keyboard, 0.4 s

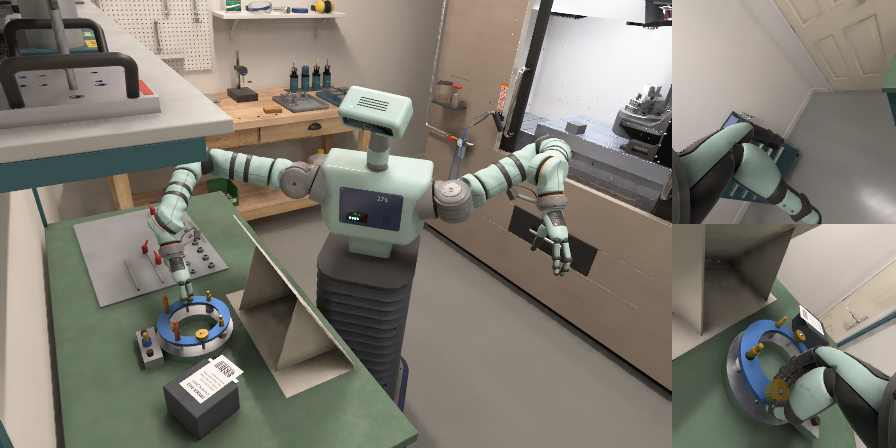R -366 803 966, 0 100 1, 44 1 -90, 22, tips 12 22 104, 20 57 106, 5 57 105. L 515 578 877, 0 100 0, -19 0 98, 81, tips 13 10 103, 18 -89 104, 3 -90 105. Base. Camera 882, 2 50 87, 100 -5 0

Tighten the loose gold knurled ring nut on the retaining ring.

R> d2 i1 e39 x15 L> s1
